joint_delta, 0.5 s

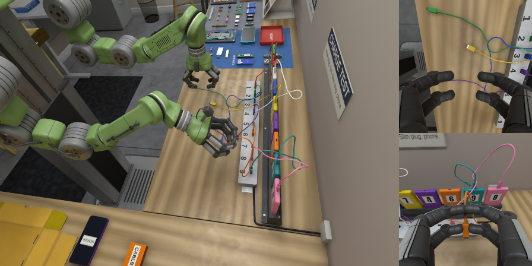R joints -10 -18 62 74 148 70 -97, 669 -141 197, 86 -4 -50, -4 -100 1, 0, tips 18 -6 131, 18 6 131, -18 12 130, -18 -12 130. L joints -6 -6 83 42 105 165 -70, 520 153 157, 0 0 -100, 100 -2 0, 36, tips 18 26 131, 18 -26 131, -18 -26 131, -18 26 131. Torso joints 680. Base. Camera 707 -532 756, -21 59 -78, 98 17 -14

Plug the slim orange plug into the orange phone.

R468650364438451214710501t500522480i500467467m500469473r500531473 L500500500500500500500499t500500500i500500501m500500501r500500501 B500500500
